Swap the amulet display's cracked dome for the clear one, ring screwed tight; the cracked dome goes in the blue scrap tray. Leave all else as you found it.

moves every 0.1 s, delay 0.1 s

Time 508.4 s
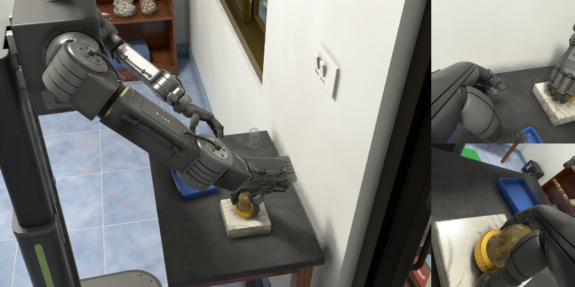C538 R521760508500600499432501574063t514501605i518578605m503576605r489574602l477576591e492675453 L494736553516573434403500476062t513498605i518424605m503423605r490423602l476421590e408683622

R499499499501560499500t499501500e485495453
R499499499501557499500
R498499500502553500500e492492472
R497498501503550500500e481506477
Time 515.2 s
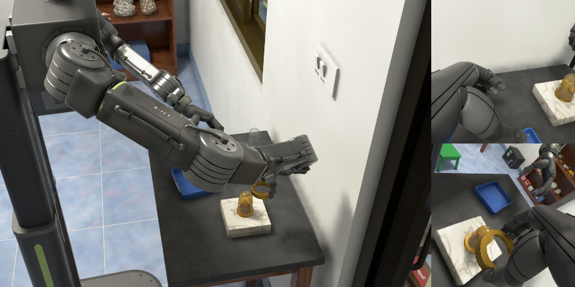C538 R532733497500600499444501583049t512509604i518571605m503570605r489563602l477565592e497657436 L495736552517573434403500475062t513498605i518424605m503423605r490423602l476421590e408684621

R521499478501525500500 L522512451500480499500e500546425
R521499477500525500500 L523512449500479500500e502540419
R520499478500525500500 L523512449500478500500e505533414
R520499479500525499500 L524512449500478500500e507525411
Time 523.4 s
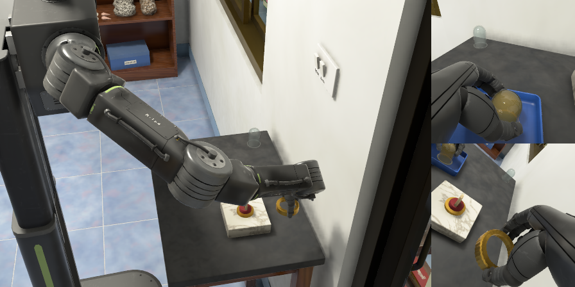C538 R546733483500600500499500600049t513509605i518571605m503570605r489562602l477565592e492656425 L486762543552574457436500423038t513488604i518437605m503436605r489441602l477441592e392702585

L495454506t500509500i500489500m500490500r500488500l500483499e492492520
L497452509r500489500e493492520
L505464520500496499500e498494516
L514480532499492499500e504497512
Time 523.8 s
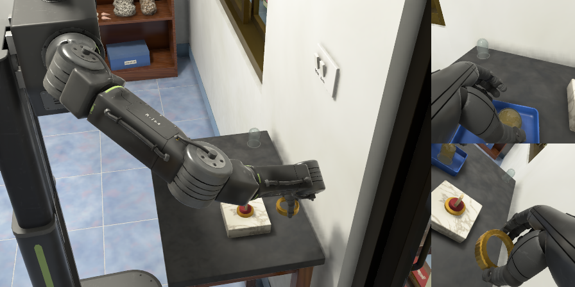C538 R546733483500600500499500600049t513509605i518571605m503570605r489562602l477565592e492656425 L485750544552574457436500423058t513496605i518426605m503425606r489427602l477424591e389699591

L523496543499488498500e510499508
L529505551499485498500e515501506
L531510554500484498500
Rt503535491i498478496m502487497 L531512556500484499500
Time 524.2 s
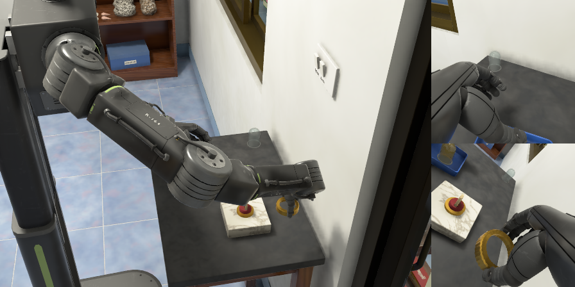C538 R546733483500600500499500600049t513509605i518571605m503570605r489562602l477565592e492656426 L491746556557573462445500416060t513497604i518425605m503425605r489424602l477423591e391699594

L532512556500484499500
L532512556500484499500
L532512556500483498500e528504499
L532513556500483498500e531503499
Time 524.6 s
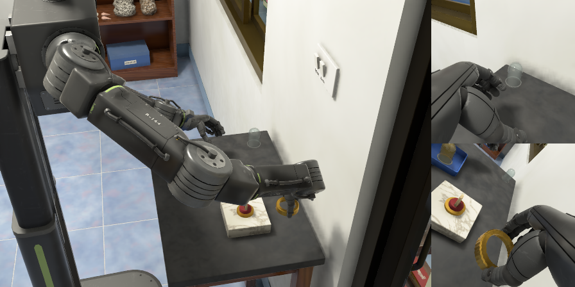C538 R546733483500600500499500600049t514509605i517571605m505570605r489562602l477565592e492656425 L502750575564572473461500408060t513497604i518425605m503425605r489424602l477423591e398700594

L532512556500483498500
L531512553500485499500
L521508538500489500500
L511504521
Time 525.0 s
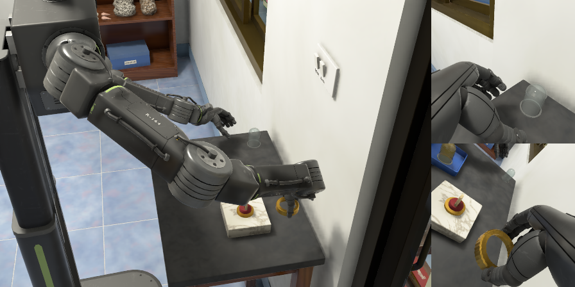C538 R546733483500600500499500600049t514509605i517571605m505570605r489562602l477565592e492656425 L513754593569570484478500402060t513497604i518425605m503425605r489424602l477423591e408701594

L503501507500497500500
hold
hold
Rt501535491m500487497
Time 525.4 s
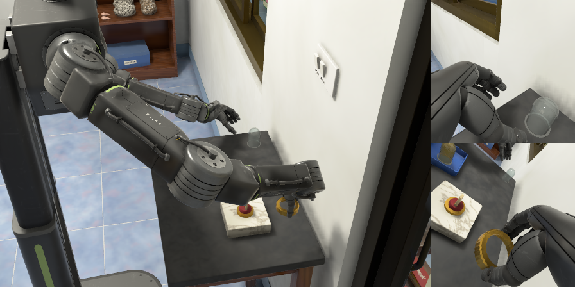C538 R546733483500600500499500600049t514509605i517571605m505570605r489562602l477565592e492656425 L516756598570570488484500401060t513497604i518425605m503425605r489424602l477423591e412701593

L507502499
L520508496
L531513494
L535515493
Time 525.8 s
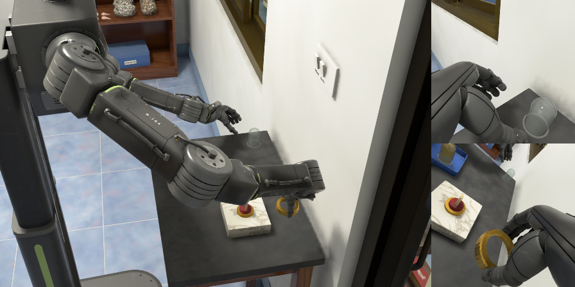C538 R546733483500600500499500600049t514509605i517571605m504570605r489562602l477565592e492656425 L519756598570570488484500401060t513497604i518425605m503425605r489424602l477423591e414701592

L533514493
L528512494
L520508496
hold
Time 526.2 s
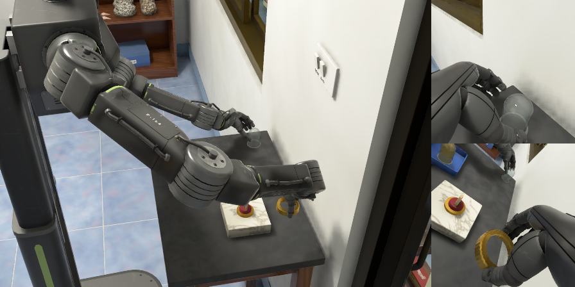C538 R546733483500600500499500600049t513509605i517571605m504570605r489562602l477565592e492656425 L530762596570570488484500401060t513497604i518425605m503425605r489424602l477423591e427700586

hold
L500500500
hold
hold
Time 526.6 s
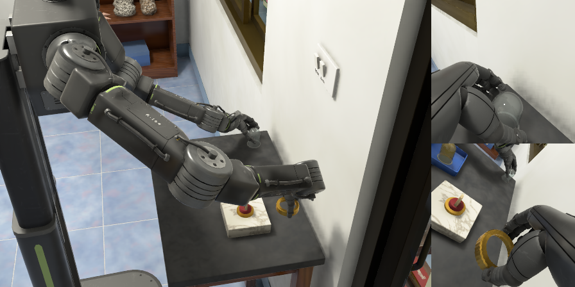C538 R546733483500600500499500600049t513509605i517571605m504570605r489562602l477565592e492656425 L533763595570570488484500401060t513497604i518425605m503425605r489424602l477423591e431700584

Rt500535491i500478497 Lt500497500i500504500m500503500r500502500l500503501
Lt500491500i500509500m500508500r500508500l500508501
Lt500488500i500513500m500512500r500512500l500512501
Lt500488500i500512500m500512500r500512500l500511500
Lt500489500i500505500m500511500r500511500l500509499
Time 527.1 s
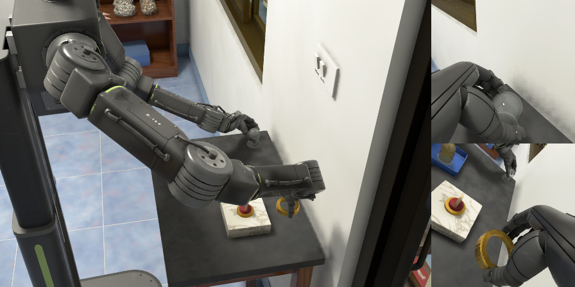C538 R546733483500600500499500600049t512509604i518571605m504570605r489563602l477565592e492656425 L533763595570570488484500401046t513490605i518433605m503432606r489431602l477431592e431700584

Lt500495500i500505500m500506500r500506500l500503500
Lt500497499i500502499m500501499r500505500l500504500
Lt500489498i499507499m501503498
Lt501479495i499509498m501505498
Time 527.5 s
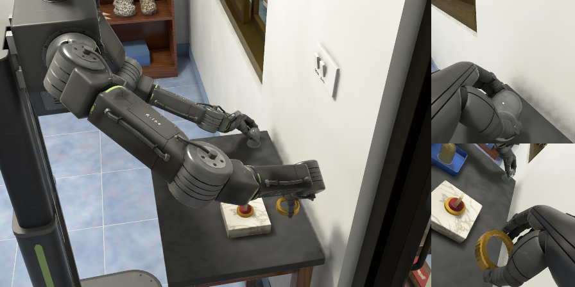C538 R546733483500600500499500600049t512509604i518571605m504570605r489563602l477565592e492656425 L533763595570570489484500401035t513486605i518439605m503438606r489441602l477439592e431700584

Lt501478495i499510498m500506498r501504499
Rt503535491r500498499 L499497500t501477494i500512497m500508498l500502500
L499488501i500513497m500509498l500503500e497499507
L499476501500500499500e491500512
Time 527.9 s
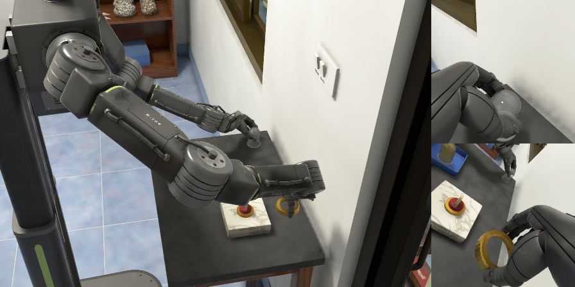C538 R546733483500600500499500600049t512509604i518571605m504570605r489563602l477565592e492656425 L533763595570570488484500401033t513484604i517440605m503438605r489442602l477441592e431700584

L498458501e486500517
L498444499e484499518
L497440491
L496444481500502500500
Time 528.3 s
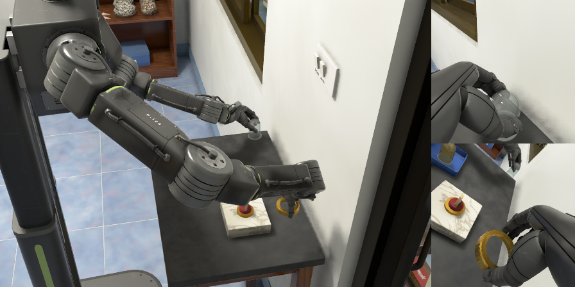C538 R546733483500600500499500600049t512509604i518571605m504570605r489562601l477565592e492656425 L533752595571570489484500401032t514484604i518440605m503438605r489442602l477444592e427700589

L495458469500506500500
L494470459500511500500
L493483448500515500500e494502497
L491491440499517500500e495503493
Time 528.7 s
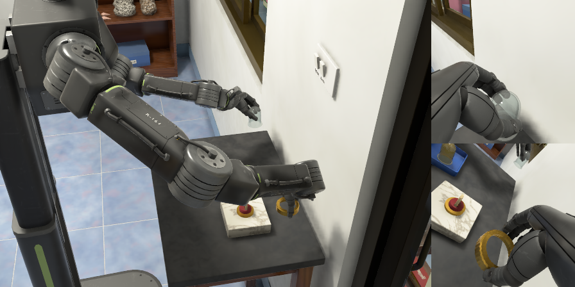C538 R546733483500600500499500600049t512509604i518571605m504570605r489562601l477565592e492656425 L532736587570570485479500402032t514484604i518440605m503438605r489442602l477444592e423700590

L491496435499517499500e497504489
Rt504535491i499478496r500498500 L490498432499517499500e498505485
L490499431500517499500e500504483
L490499430500517500500e502504481
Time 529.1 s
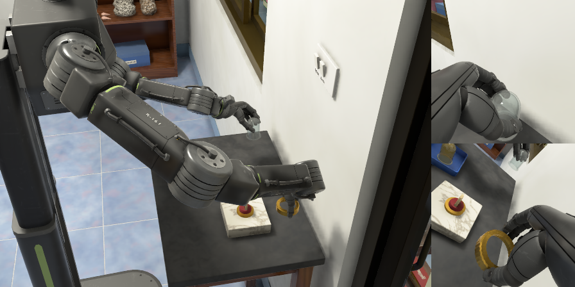C538 R546733483500600500499500600049t513509604i518571605m504570605r489562601l477565592e492656425 L529734566566570472461500408032t514484604i518440605m503438605r489442602l477444592e421701587

Rr501500500 L490499430500517500500e505503480
L490499430500517500500e506503479
L490499431500517500500e508502479
L490500430499517500500e509501477
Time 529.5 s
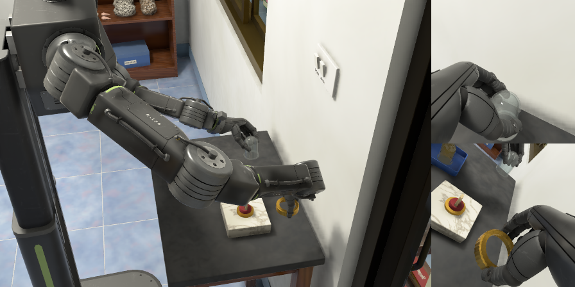C538 R546733483500600500499500600049t514509605i517571605m504570605r490562602l477565592e492656425 L526734543560570461445501417032t514484604i518440605m503438605r489442602l477444592e422703580

Rt501535491r500498500 L491499431499517500500t499478494r500504499e511500476
L491500433499516500500e512499476
L492504442500514500500
Rr500501500 L493509455500511500500
